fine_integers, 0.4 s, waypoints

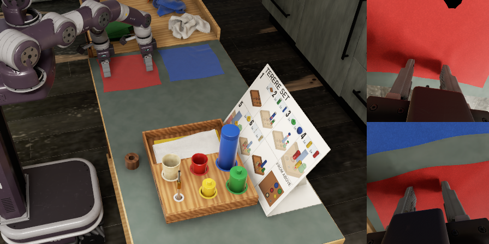R 520 166 23, 9 0 -100, -1 -100 0, 46. L 340 166 22, 7 0 -100, -2 -100 0, 46. Base. Camera 232 -1383 1158, 20 70 -68, 96 -26 2
51950,16552,2291,31380,-140,1452,4617,34026,16608,2203,31389,-293,1039,4627,0,0,0

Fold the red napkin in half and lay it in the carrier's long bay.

51982,16562,1157,31396,-135,1496,4616,34031,16538,1172,31403,-298,1100,4627,-5,-3,-1
